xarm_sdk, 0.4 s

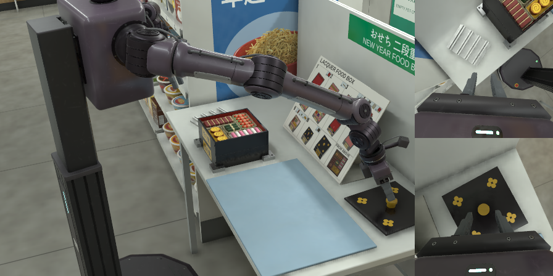R 635 -537 68, 34 -19 -92, -48 -88 0, 51. L 374 289 177, 19 -27 -95, -82 -57 0, 31. Base. Camera -360 -1399 980, 39 78 -50, 88 -48 -6
right.set_servo_cartesian([635.3, -536.7, 68.5, 180.0, -22.7, -28.8])
right.set_gripper_position(394)
left.set_servo_cartesian([373.7, 288.8, 177.2, -180.0, -19.0, -55.2])
left.set_gripper_position(238)
base.move(0.0, 0.0, 0.0)

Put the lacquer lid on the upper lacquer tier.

right.set_servo_cartesian([650.8, -544.4, 31.2, 179.9, -22.7, -28.8])
left.set_servo_cartesian([373.8, 288.8, 177.1, -180.0, -19.0, -55.2])
base.move(-0.1, -0.2, 0.0)
